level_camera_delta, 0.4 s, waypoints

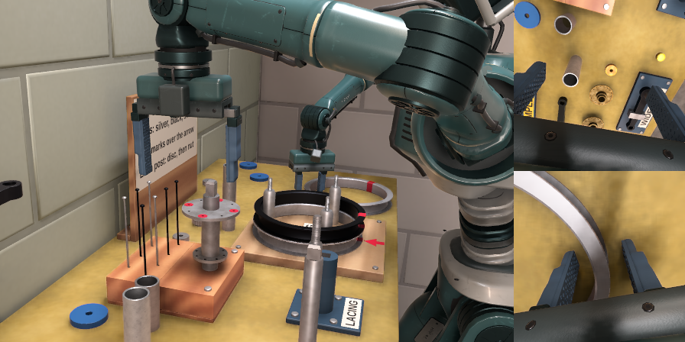R 157 440 1266, -1 100 1, -98 0 -22, 48. L -82 190 637, 4 100 1, 97 -3 -24, 110. Base. Camera 456, 1 29 96, 100 -4 0

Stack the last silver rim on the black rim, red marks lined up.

R500505500500500500500 L500500500 B500500500
